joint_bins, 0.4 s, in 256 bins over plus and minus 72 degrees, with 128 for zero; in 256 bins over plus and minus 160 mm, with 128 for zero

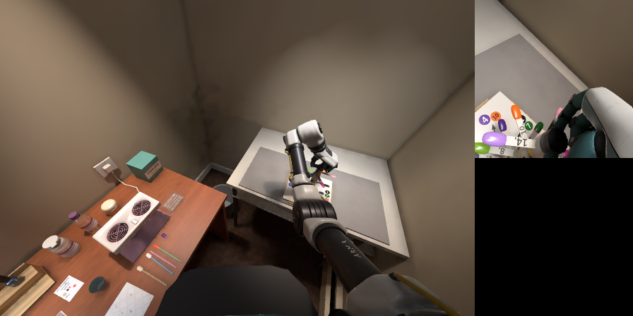R joints 44 6 60 -34 -110 94, 533 -388 969, 0 0 -100, -32 -95 0, 12, tips 17 28 107, 18 65 108, 7 45 63, -10 43 56, -22 42 51. Torso joints 411. Base. Camera 78 -5 1516, 70 -1 -72, -2 -100 0

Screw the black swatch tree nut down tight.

128 128 128 128 127 129 32 128 123 129 127 133 130 128 128 128 128 128 127 128 128 128 128 128 128 128
